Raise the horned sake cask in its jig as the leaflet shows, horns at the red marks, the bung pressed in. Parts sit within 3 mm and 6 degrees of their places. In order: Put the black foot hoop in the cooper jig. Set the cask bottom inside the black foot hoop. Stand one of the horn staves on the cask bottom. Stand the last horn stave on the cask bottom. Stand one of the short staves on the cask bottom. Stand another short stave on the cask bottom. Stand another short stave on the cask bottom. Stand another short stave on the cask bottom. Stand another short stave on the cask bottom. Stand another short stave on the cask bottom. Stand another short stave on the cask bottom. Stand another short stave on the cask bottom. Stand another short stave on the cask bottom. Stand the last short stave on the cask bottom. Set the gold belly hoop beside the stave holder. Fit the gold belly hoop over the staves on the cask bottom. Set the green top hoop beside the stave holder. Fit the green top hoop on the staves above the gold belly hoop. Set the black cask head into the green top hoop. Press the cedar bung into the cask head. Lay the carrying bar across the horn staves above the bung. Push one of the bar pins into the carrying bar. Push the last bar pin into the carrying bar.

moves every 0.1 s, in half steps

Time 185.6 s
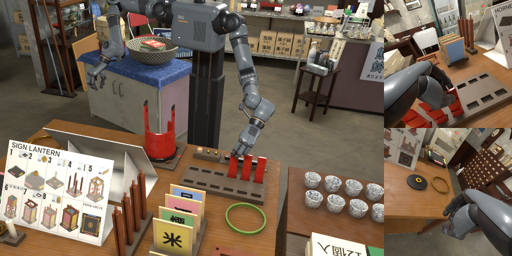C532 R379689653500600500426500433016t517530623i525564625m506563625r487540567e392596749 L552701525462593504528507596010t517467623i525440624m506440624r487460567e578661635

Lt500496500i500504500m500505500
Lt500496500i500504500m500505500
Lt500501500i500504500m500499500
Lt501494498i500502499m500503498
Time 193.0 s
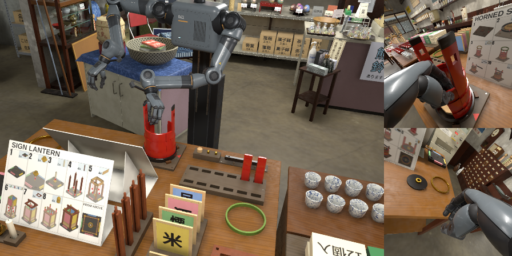C532 R379689653500600500426500433016t517530623i525564625m506563625r487540567e392596749 L457699582483593467431512571002t517462623i524444624m506445624r486458556e532665648

hold
L500500500
hold
hold
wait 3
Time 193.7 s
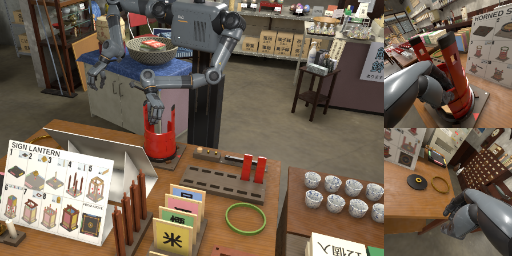C532 R379689653500600500426500433016t517530623i525564625m506563625r487540567e392596749 L457699582483593468431512571002t517462623i524443624m506445624r486458556e532665648

L502500499t503482493i499510496m500510495
Lt501496499i500502499m500502499
Lt500501500i500499500m500499500
L500502500499500498500t500501500i500499500m500498500
Lt500502500i500498500m500498500
L500500500500500500500t500502500i500498500m500498500
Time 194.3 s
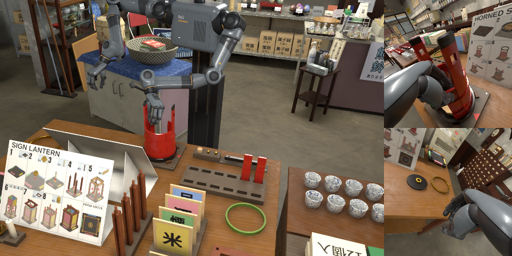C532 R379689653500600500426500433016t517530623i525564625m506563625r487540567e392596749 L457699582484593467431513571006t517465623i525441624m506442624r486458556e532665648

Lt500505500i500495500m500495500r500501503
Lr500501505
Li500498500r500501505
Lr500501506
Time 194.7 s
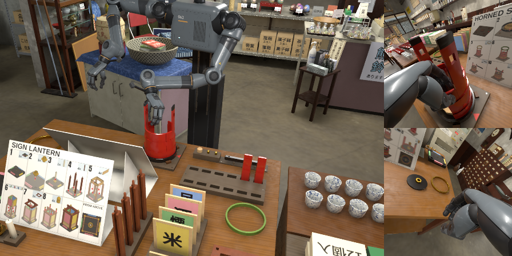C532 R379689653500600500426500433016t517530623i525564625m506563625r487540567e392596749 L457699582483593468431512571015t517469623i525437624m506438624r487459560e532665648

Lm500499500r500501505
Lr500501505
hold
hold
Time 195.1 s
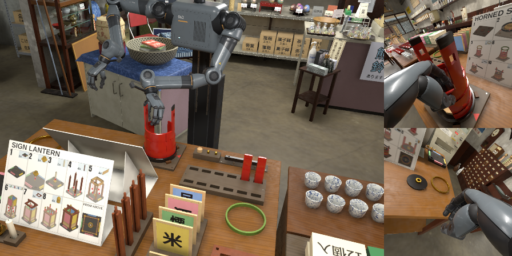C532 R379689653500600500426500433016t517530623i525564625m506563625r487540567e392596749 L457699582483593468431512571016t517469623i525437624m506437624r487460566e532665648

L502490504
L505478507
L514462514
L525450520t500503500i500497500m500497500
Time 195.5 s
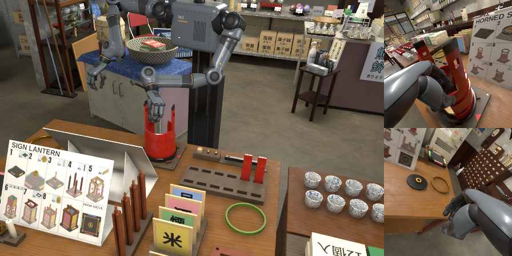C532 R379689653500600500426500433016t517530623i525564625m506563625r487540567e392596749 L459695584483593468431512571016t517469623i525437624m506437624r487460567e533666648

L552454522500502500500
L582466516500504500500i500497500
L609476503500506500500e599526509
L623482489500510500500e616520509
